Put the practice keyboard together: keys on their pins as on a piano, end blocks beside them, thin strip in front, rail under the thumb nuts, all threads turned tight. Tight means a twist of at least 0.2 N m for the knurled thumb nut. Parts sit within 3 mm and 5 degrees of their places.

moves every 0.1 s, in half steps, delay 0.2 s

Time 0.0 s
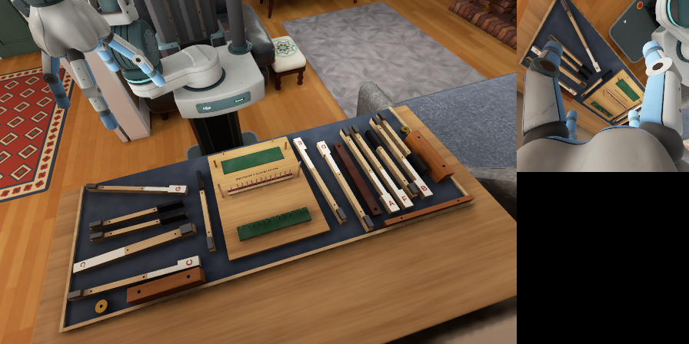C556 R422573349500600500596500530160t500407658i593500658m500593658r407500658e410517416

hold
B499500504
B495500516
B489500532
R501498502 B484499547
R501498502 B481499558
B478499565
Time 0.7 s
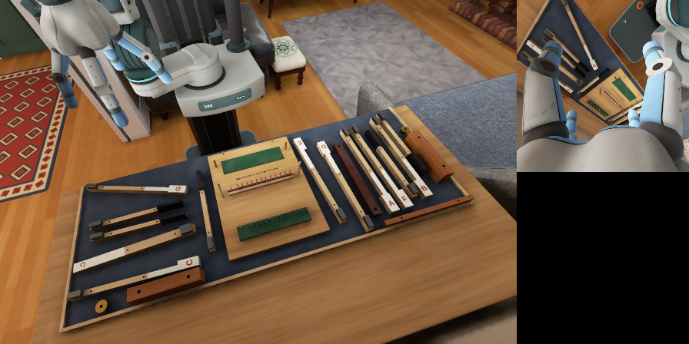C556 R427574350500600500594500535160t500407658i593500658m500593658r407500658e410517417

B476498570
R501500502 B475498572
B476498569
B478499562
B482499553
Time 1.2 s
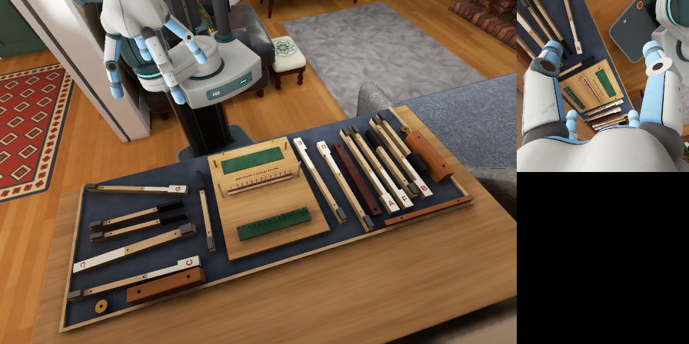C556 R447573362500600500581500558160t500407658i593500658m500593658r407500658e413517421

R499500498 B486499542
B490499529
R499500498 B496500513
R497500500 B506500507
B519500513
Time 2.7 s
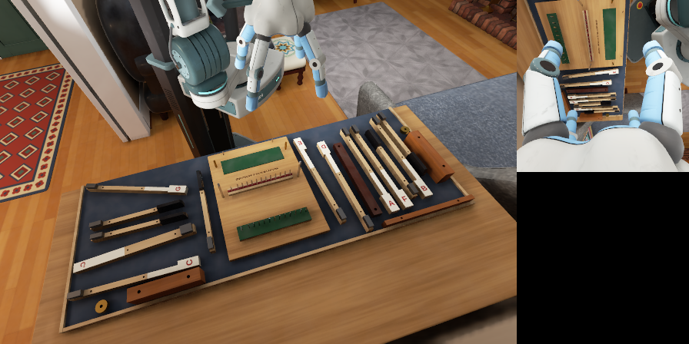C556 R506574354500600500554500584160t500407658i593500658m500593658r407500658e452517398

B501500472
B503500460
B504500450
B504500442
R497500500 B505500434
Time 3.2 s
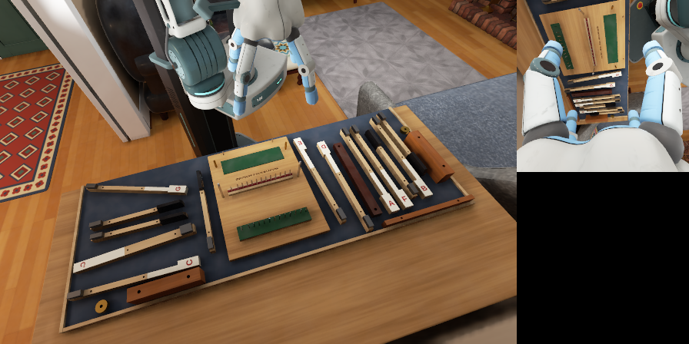C556 R499573349500600500561500579160t500407658i593500658m500593658r407500658e451517398

B506500429
B506500425
B506500423
B506500423
B506500425
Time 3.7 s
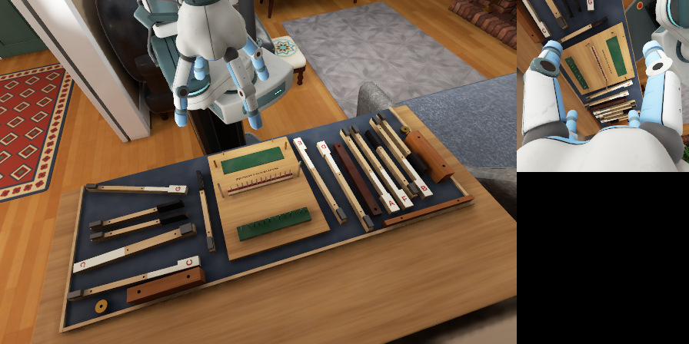C556 R477573340500600500580500560160t500407658i593500658m500593658r407500658e443517400

B505500430
B505500436
B504500445
B504500455
B503500467
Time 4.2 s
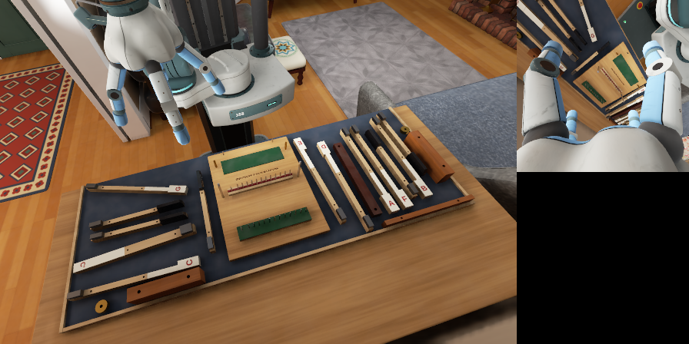C556 R453573337500600500593500537160t500407658i593500658m500593658r407500658e436517403

R502500499 B502500479
B500500491
R503498500
hold
hold
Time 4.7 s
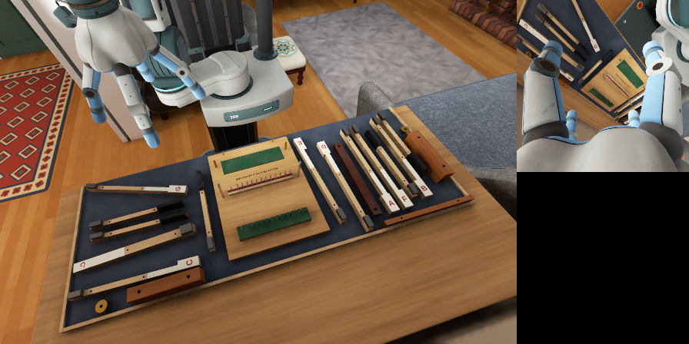C556 R445574337500600500596500529160t500407658i593500658m500593658r407500658e433517405

hold
R499508493500506500500t500511500i490500500m500490500r510500500e531508502
R502518487500510500500t500512500i488500500m500488500r512500500e570518505
R510524484500514500500t500511500i489500500m500489500r511500500e600524504
R512522490500514500500t500510499i490500499m500490499r510500499e608522500
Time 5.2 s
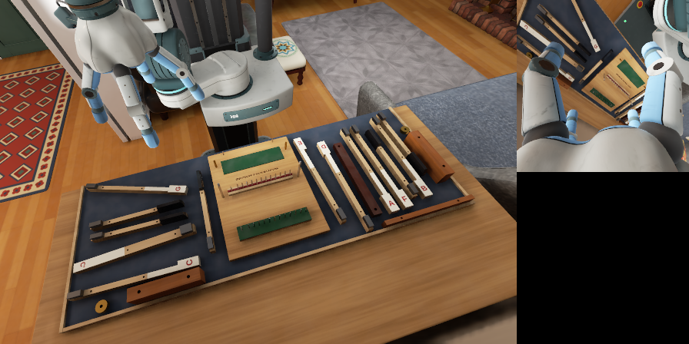C556 R444575337500600500597500526157t500413658i588500658m500588658r412500658e435518406

R512520492500516500500t500511500i489500500m500489500r511500500e588514496
R511518491500516503500t500511500i489500500m500489500r511500500e556508494
R507520489500516503500t500512500i489500500m500489500r511500500e528502492
R512544477498528501500t500511500i489500500m500489500r511500500e514496480
R519576458500544500500t500511500i489500500m500489500r511500500
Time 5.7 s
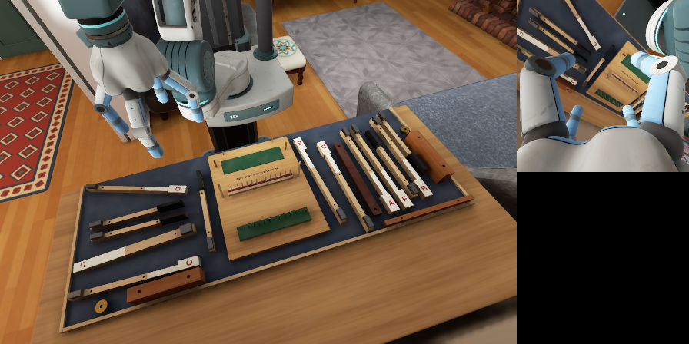C556 R447581333500600500599500513123t500430658i572500658m500572658r428500658e456521405

R525590449500552500500t500512500i489500500m500489500r511500500
R528592450498554501500t500512500i489500500m500489500r511500500
R525584455498550501500t500512500i488500500m500488500r512500500
R522576458500546500500t500512500i488500500m500488500r512500500
R517564467497534500500t500512500i488500500m500488500r512500500
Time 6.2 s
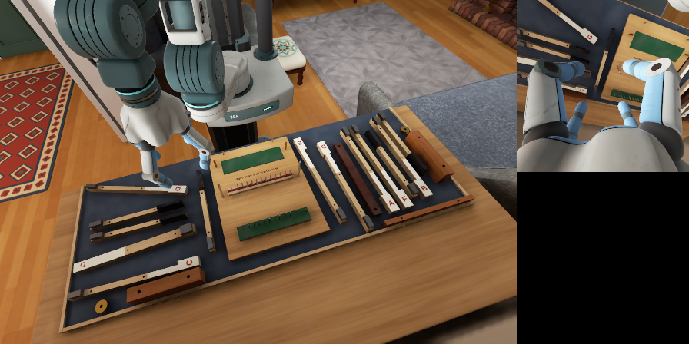C556 R452601323500600500596500473088t500449658i556500658m500556658r444500658e460518394

R510554478497524500500t500513500i487500500m500487500r513500500
R505540490t500513500i487500500m500487500r513500500
R503528495500506500500t500512500i487500500m500487500r513500500
R502514499t500506500i487500500m500487500r513500500
R500504500t500503499i496500499m500496499r504500499
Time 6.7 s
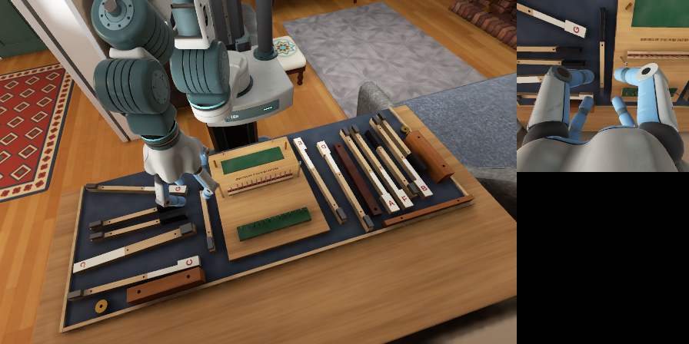C556 R456615316500600500588500452050t500468658i538500658m500538658r462500658e462517380

Rt500510496i487500495m500487495r513500495
Rt500503499i496500499m500496499r504500499
Rt500506498i488500496m500488496r512500496
Rt500508496i484500493m500484493r516500493
Rt500496502i503500502m500503502r497500502
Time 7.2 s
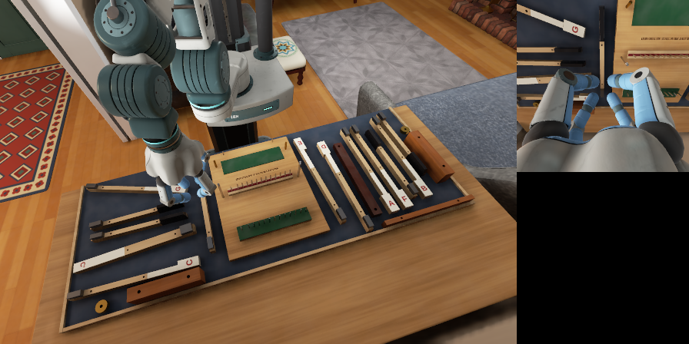C556 R456616316500600500587500451027t500478656i524500656m500524656r476500656e462517379

hold
hold
R499528498
R496556498
R497566500
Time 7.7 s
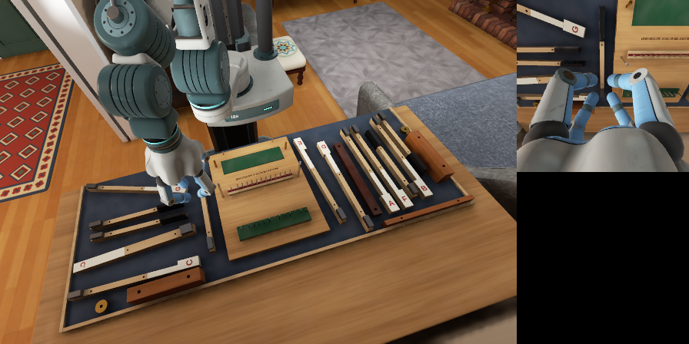C556 R456617316500600500587500451032t500474658i525500657m500525657r475500657e462517379

R498560501
R500550500497500500500
R500540500
R500528500
R500518500
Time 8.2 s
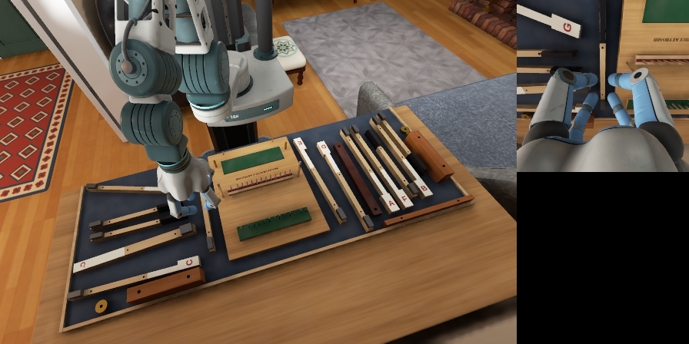C556 R455632316500600500587500451033t500474658i526500657m500526657r474500657e461517369

R500508500
hold
hold
hold
R500514500
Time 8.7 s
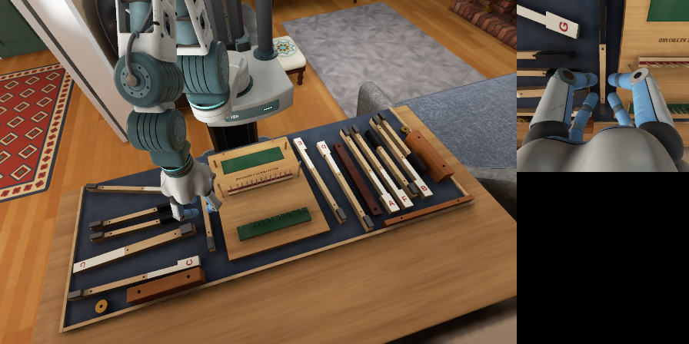C556 R455635316500600500587500451033t500474658i526500657m500526657r474500657e460518365

R500528500
R500536500
R500538500
R500536500
R500532500t500505500i495500500m500495500r505500500
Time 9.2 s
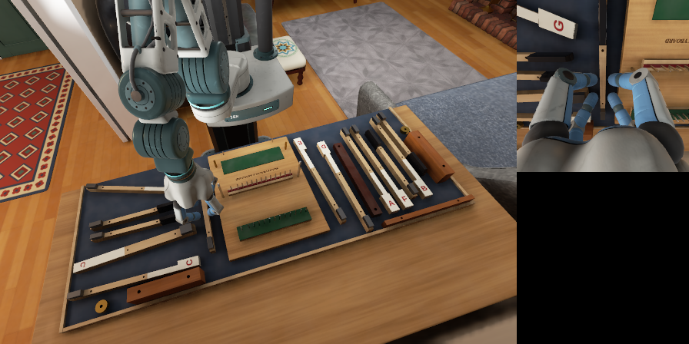C556 R455641316500600500587500451033t500474658i526500657m500526657r474500657e460518361

R500524500
R498514501t500506500i495500500m500495500r505500500
R500506500t500506500i495500500m500495500r505500500
Rt500506500i495500500m500495500r505500500
Rt500501500i499500500m500499500r501500500
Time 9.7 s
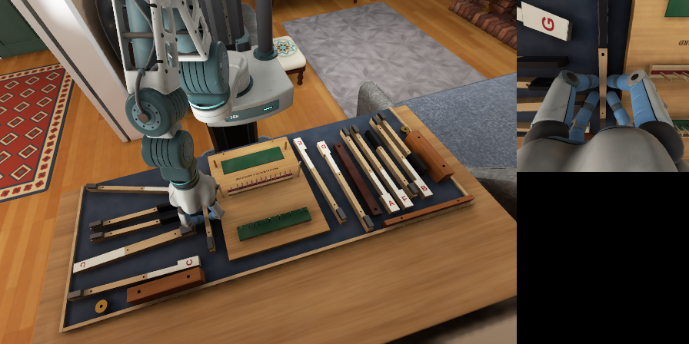C556 R455648316500600500587500451023t500479658i521500658m500521658r479500658e459521354

Rt500508495i489500494m500488494r511500494
Rt500515491i478500487m500478487r522500487
Rt500520488i470500481m500471481r529500482
Ri472500482r527500483
R500492500t500518490i473500483m500473483r526500484
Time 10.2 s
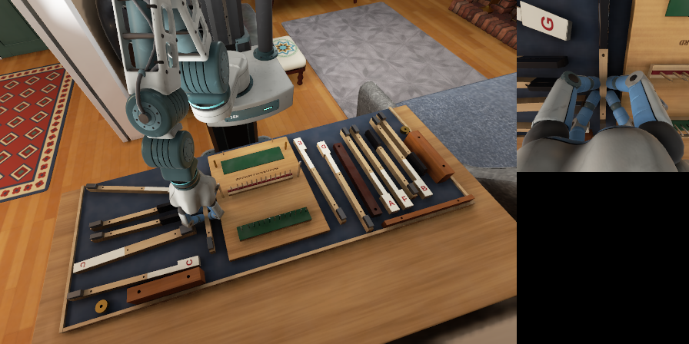C556 R455648316500600500587500451017t500483657i519500657m500518657r482500656e459521353

R500480500
R500454500
R498426501
R500404500
R501394502
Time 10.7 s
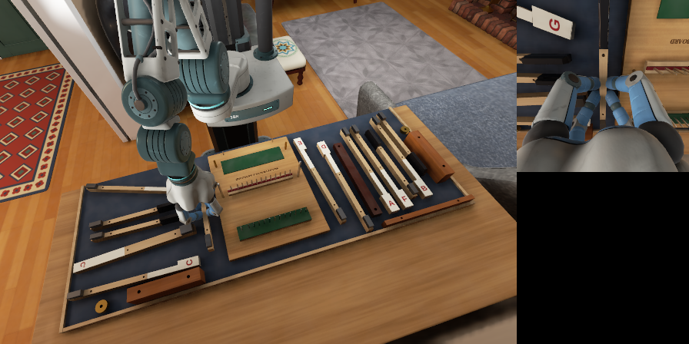C556 R455641316500600499587500451016t500483656i518500656m500518656r483500656e460519358

R515404503
R536426506
R566458509503500500500
R592488516
R613508519
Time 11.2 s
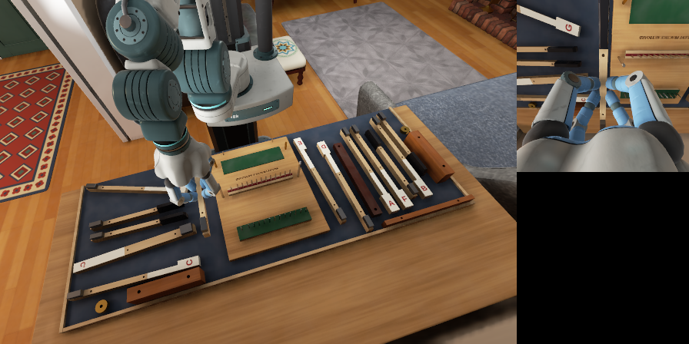C556 R460618317500600499587500451016t500483656i518500656m500518656r483500656e463517379

R624516522
R630518523
R631518524
R623518521
R611518519
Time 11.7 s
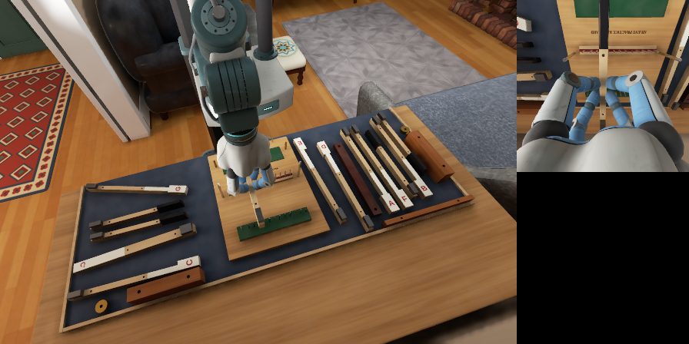C556 R490621322499600500587501451016t500483656i518500656m500518656r483500656e473517381

R587526515
R559538510
R531540505
R510532502
R501518502
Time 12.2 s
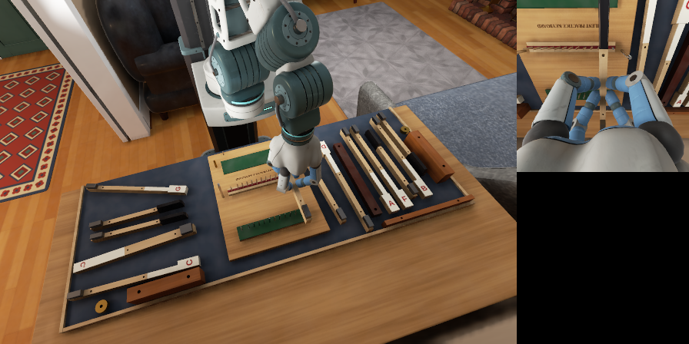C556 R513628326499600500587501451016t500483656i518500656m500518656r483500656e486517375

R498508501
hold
hold
hold
hold
hold
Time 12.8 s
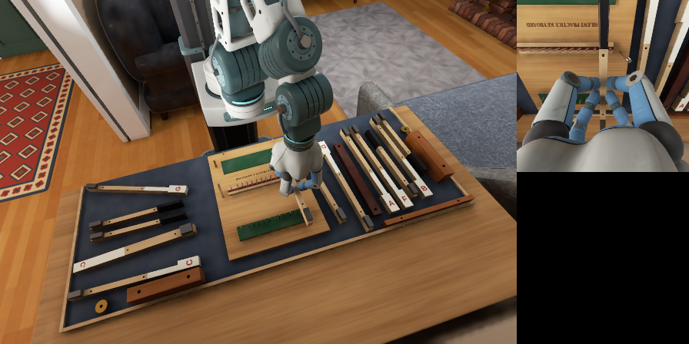C556 R514632327500600500587500451016t500483656i518500656m500518656r483500656e488517372

R498502501500498500500
R498506501
R498508501
R500508500
R500510500
R500510500
R500510500
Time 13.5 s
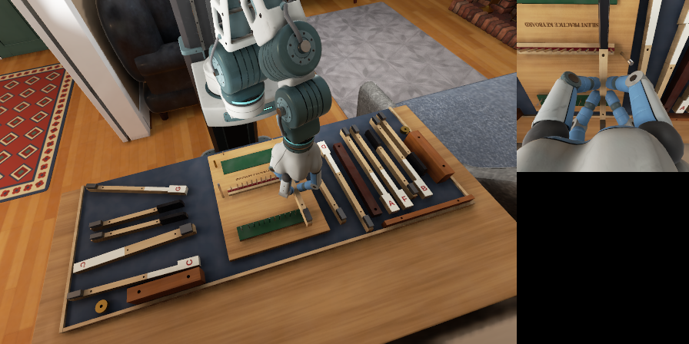C556 R514634327500600500588500452016t500483656i518500656m500518656r483500656e489517371

R500508500
R500508500
R500508500
hold
Rt500517490m501473483
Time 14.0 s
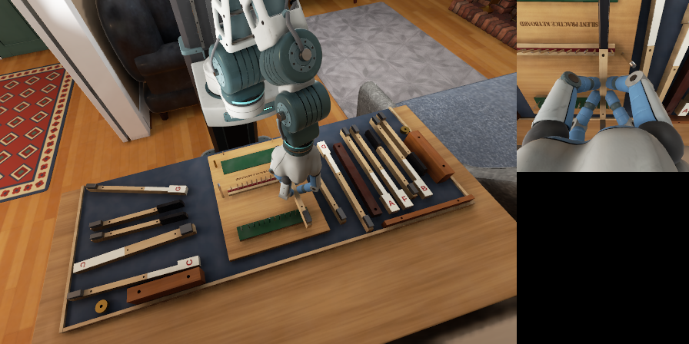C556 R514636327500600500588500452016t500483656i518500656m500518656r483500656e490518369

Rm501473483
Rt500517491i472500483m501473483
Rt500513493i479500488m501479488r520500489
R500500500t500504498i492500497m500493497r507500497
R500502500t500499500i501500500m500501500r499500500
Rt500497500i503500500m500503500r497500500
Rt500495500i505500500m500505500r495500500
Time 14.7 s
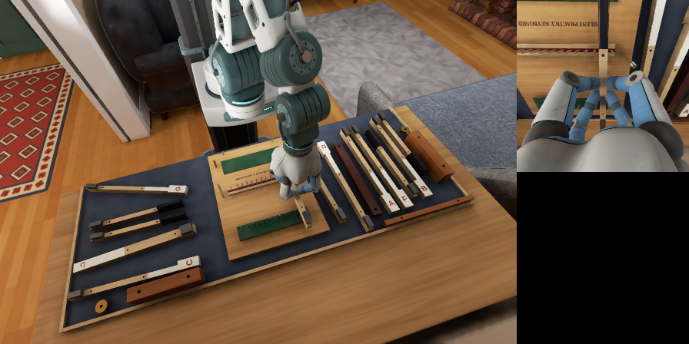C556 R514637327500600500588500452018t500482657i519500657m500519657r482500657e490518368

Rt500493500i506500500m500506500r493500500
Rt500493500i507500500m500507500r493500500
Rt500496500i503500500m500503500r496500500
hold
R500492500t500501501r500500501
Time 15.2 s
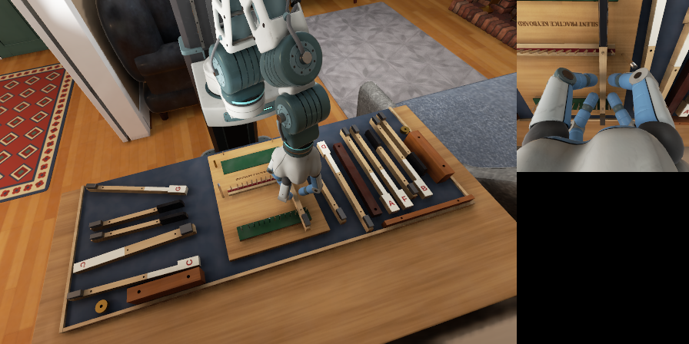C556 R514637327500600500588500452034t500474657i526500657m500526657r474500657e490518368

R500478500
R511460504
R529448509
R559456520
R587482531
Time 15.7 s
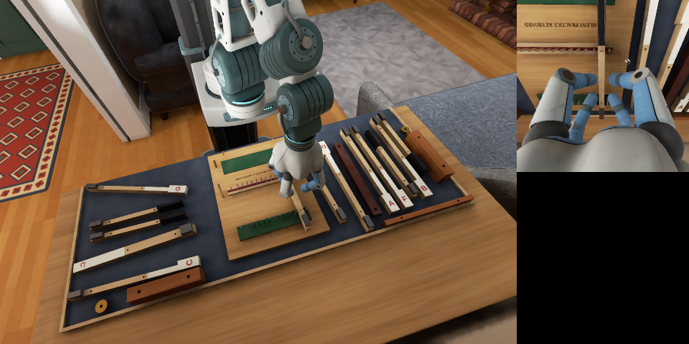C556 R515631327500600500588500452033t500474658i527500657m500526657r473500658e489517372

R612502539
R627510541
R633512544500502500500
R633514544
R633514544
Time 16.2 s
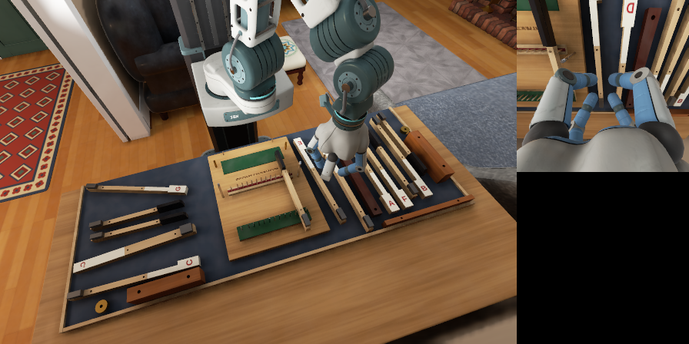C556 R542628336499600500588501452033t500474658i527500657m500526657r473500658e499517375

R633512544
R627512544
R616514540
R590522531
R562536520
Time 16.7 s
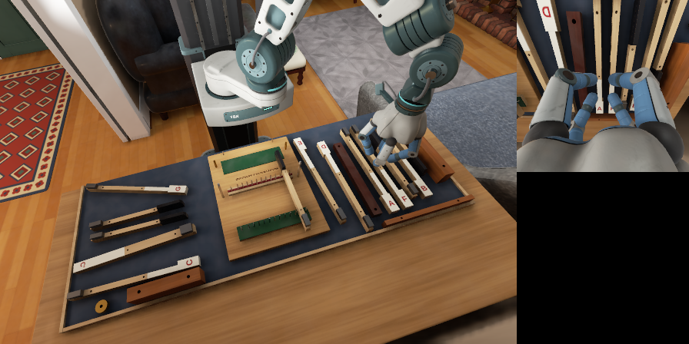C556 R575632348499600500587501451033t500474658i527500657m500526657r473500658e523523376

R535542510
R514536504
R503520500
hold
hold
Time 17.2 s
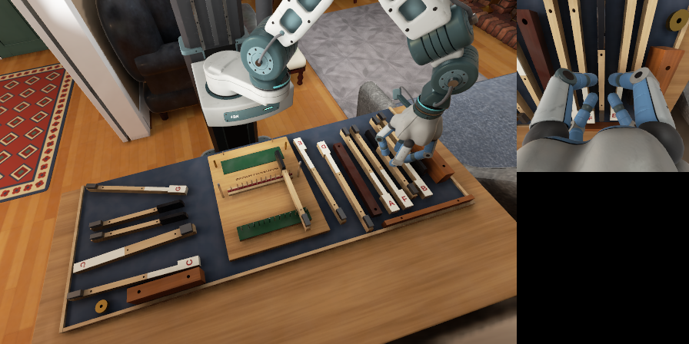C556 R587640352499600500587501451033t500474658i527500657m500526657r473500658e537529376

R499500498
hold
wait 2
R498512501
R498524501500502500500
R497530500
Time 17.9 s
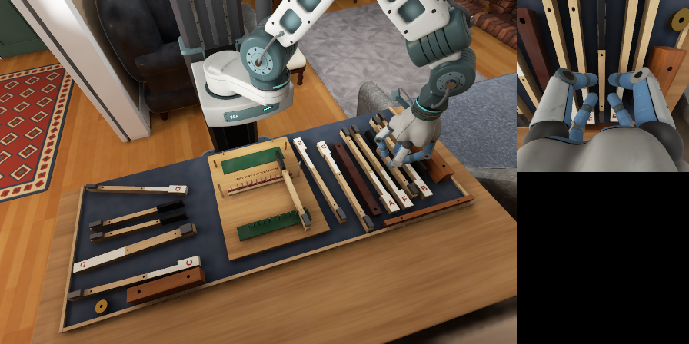C556 R587641352500600500587500451033t500474658i527500657m500526657r473500658e537530376

R499526498t500506500i496500501m500496501r506500500
R497520500
R500512500t500506499i496500500m500496500
Rt500506500i494500500m500494500r506500500
Rt500505500i494500500m500494500r506500500
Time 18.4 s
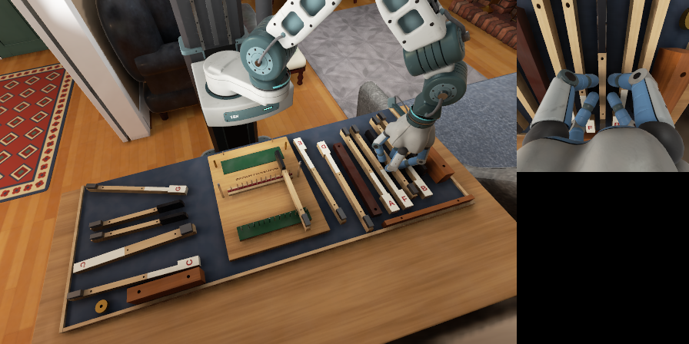C556 R587647352500600500587500450027t500478658i524500658m500524658r477500658e540532374

R500500500t500499500i499500500m500499500r506500500
Rt500505497i493500496m500493496r507500496
Rt500512493i482500490m500482490r517500490
Rt500519489i472500483m500472483r526500483
Rt500519489i471500482m500471482r528500482
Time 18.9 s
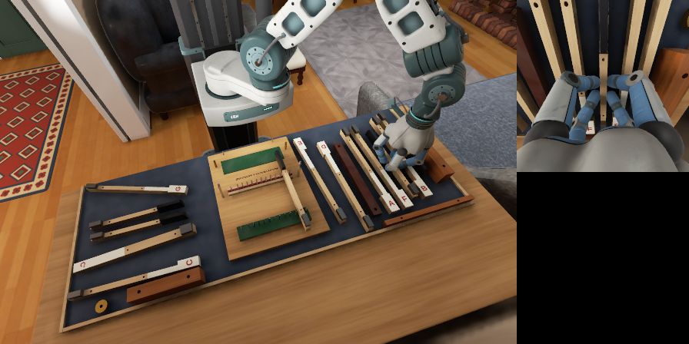C556 R587648352500600500587500450020t500482657i521500658m500521658r482500658e540532374

R500492500t500518490m500472483
R500478500i472500483
R497454500
R496430498
R479424494
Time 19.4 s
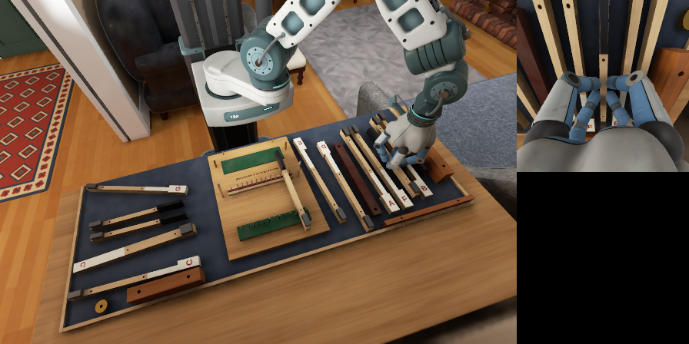C556 R587645352500600500587500450016t500484656i519500657m500519657r484500657e539532375

R454436487
R421454475
R394466465500500500500
R377474461
R370476459
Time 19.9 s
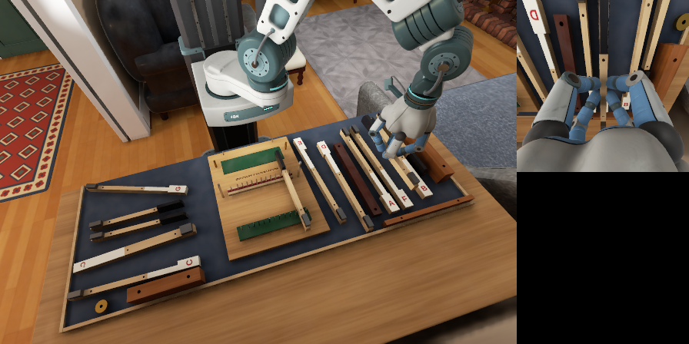C556 R575629348500600500587500450016t500484656i519500657m500519657r484500657e526523377

R368476460e410480511
R368476460
R370476459
R369476457
R374478460
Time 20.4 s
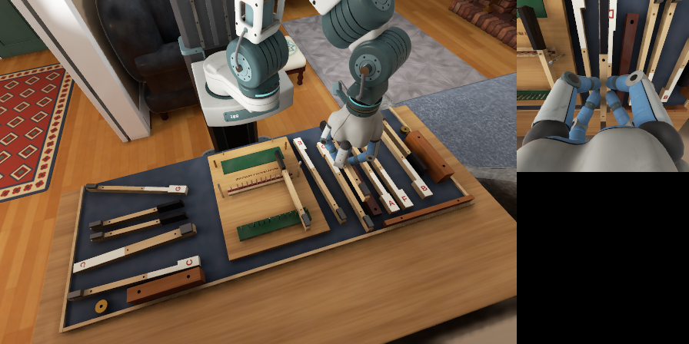C556 R542623338501600500587499451016t500484656i519500657m500519657r484500657e501517379

R385480464
R402494468
R421520475
R446544483
R474558491
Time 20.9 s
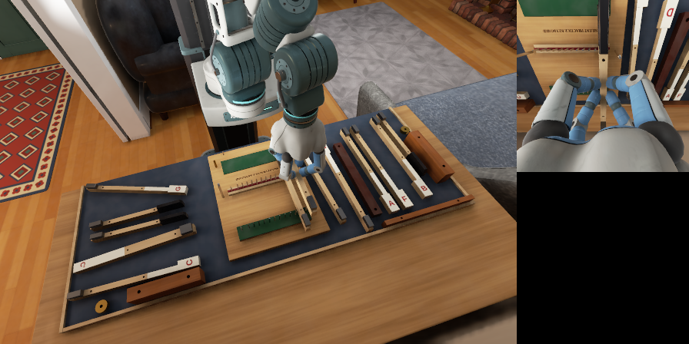C556 R512619328501600500587499451016t500484656i519500657m500519657r484500657e483516383

R492554497
R498538501498498501500
R498520501
R500508500
hold
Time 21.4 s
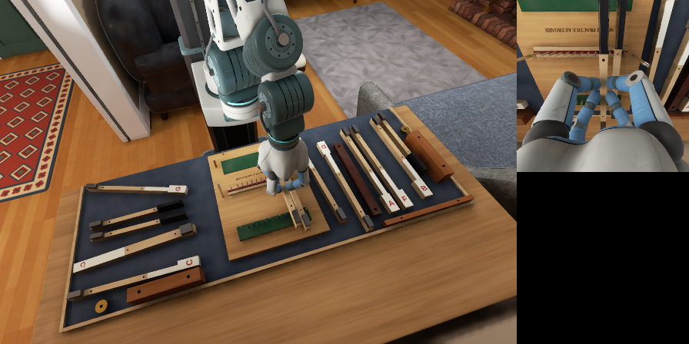C556 R507631327500600500587500451016t500484656i519500657m500519657r484500657e484517374

hold
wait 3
R499502498t500517491m501472483
R499506498
R500508500
R500510500
